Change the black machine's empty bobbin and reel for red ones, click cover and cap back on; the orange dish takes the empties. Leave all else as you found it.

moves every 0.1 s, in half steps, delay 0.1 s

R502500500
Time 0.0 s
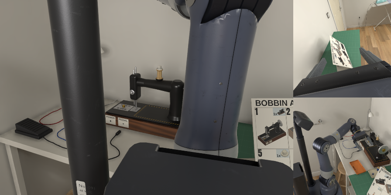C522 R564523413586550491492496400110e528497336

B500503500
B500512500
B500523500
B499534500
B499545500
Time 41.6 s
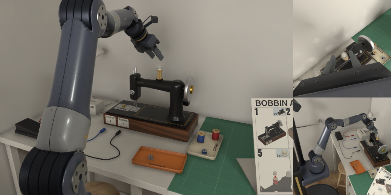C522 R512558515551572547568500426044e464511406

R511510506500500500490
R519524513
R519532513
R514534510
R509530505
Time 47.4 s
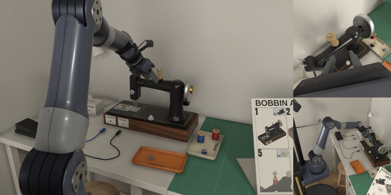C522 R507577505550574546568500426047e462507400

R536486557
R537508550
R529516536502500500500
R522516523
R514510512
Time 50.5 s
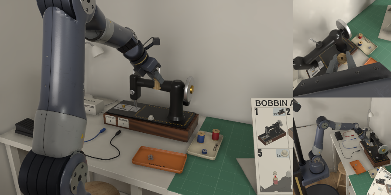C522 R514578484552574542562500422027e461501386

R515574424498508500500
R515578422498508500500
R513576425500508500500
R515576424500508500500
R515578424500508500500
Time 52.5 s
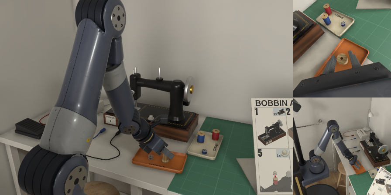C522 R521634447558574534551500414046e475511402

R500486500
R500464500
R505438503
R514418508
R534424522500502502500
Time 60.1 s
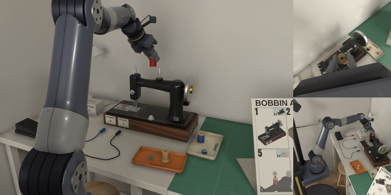C522 R509557509549576544567500426029e463508402

R541512539
R526522520
R509520505
hold
hold
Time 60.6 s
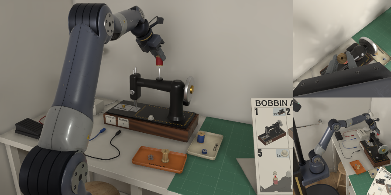C522 R516560519548575545568500426029e467515412

hold
hold
hold
R501498496
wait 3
R502500498
R502506498
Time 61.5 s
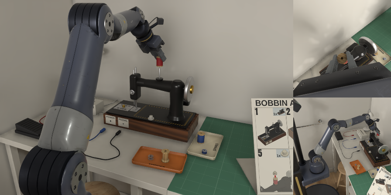C522 R517561519548575544568500426029e467515412

R500510498
R500510498
R500508498
R501508496
R499510496
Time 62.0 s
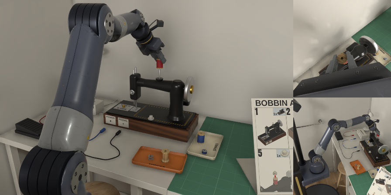C522 R517563519548575545568500426029e467515412

R500508498
R500508498
R502510498
R502510498
R500508498
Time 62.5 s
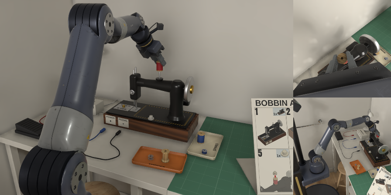C522 R517566519548575545568500426029e467516412

R500508498
R500510498
R499510496
R499508496
R500508498
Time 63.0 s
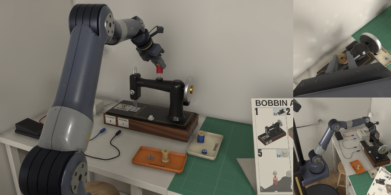C522 R517569519548575544568500426029e467516412

R502510498
R502508498
R502508498
R500510498
R499510496
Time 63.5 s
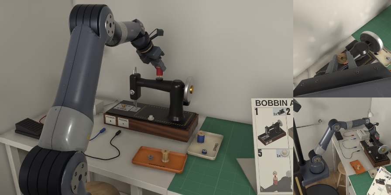C522 R517572519548575545568500426029e467516413

R499508496
R500506498
R500506498
hold
hold
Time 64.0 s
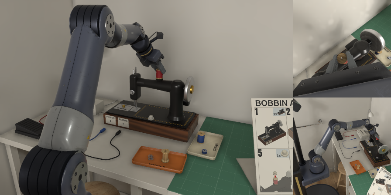C522 R517575519548575545568500426029e468516413

R502498498500500500511
hold
hold
hold
R497498494
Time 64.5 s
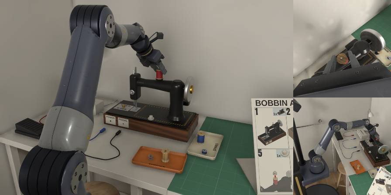C522 R517575519548575544568500426040e468516413

R483492483
R468486467
R460492444504500497500
R459510430505500495500
R469540440503500495500
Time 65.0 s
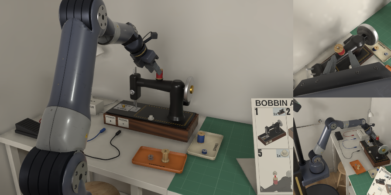C522 R510574510549574546568500426040e464511406

R485568462503500495500
R495584485
R499586496
R502588502
R502586502
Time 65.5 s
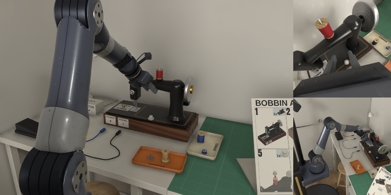C522 R507594504551572547568500426040e462509404

R502588502
R502584502
R500576500
R500562500
R500544498
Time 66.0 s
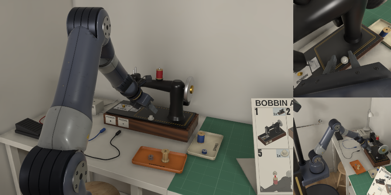C522 R507617505551572547568500426040e465518415

R500530498
R500514498
hold
hold
hold
R502498498500500500460
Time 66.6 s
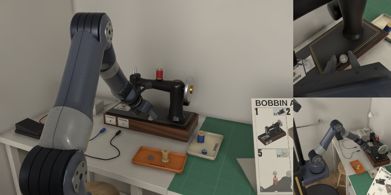C522 R507623505551572547568500426040e465521419

hold
hold
hold
hold
hold
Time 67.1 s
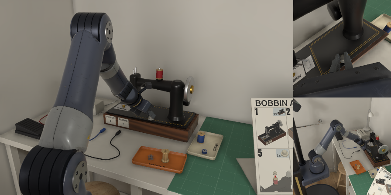C522 R507623505551572547568500426015e466521419

R500486498
R500464498
R502438498
R502414498
R502400500
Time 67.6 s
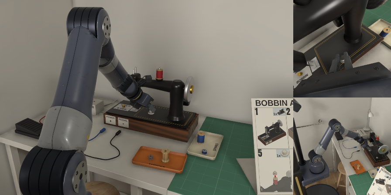C522 R507613505551572547568500426015e465518415

R500394500
R500392498
R500392498
R502392500
R502392500
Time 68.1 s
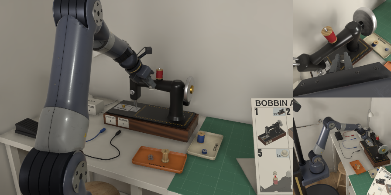C522 R507584505551572547568500427015e462509402

R508400509
R519410525
R532442543
R543472558
R538502552
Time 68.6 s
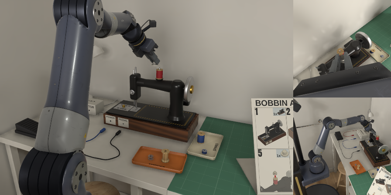C522 R512561512551572547568500427015e463508402

R522520533
R510520512
hold
hold
hold
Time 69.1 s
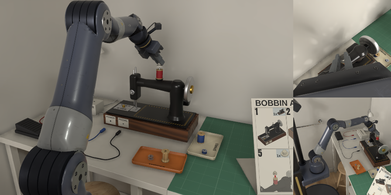C522 R516565519551572547568500427015e466514410

R500500498
hold
hold
hold
R500500498
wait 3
